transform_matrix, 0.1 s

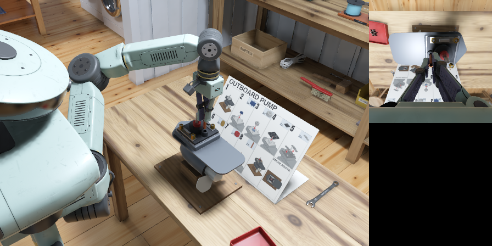R 667 53 313, -1 0 -100, 1 100 0, 6. Base. Camera 62 -607 1008, 48 61 -63, 79 -62 0
matrix: -1.000 0.006 -0.009 0.667 0.006 1.000 0.003 0.053 0.009 0.003 -1.000 0.313; gripper: 0.006
base: 0.000 0.000 0.000

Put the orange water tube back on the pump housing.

matrix: -1.000 0.007 -0.004 0.668 0.007 1.000 -0.001 0.052 0.004 -0.001 -1.000 0.309; gripper: 0.000
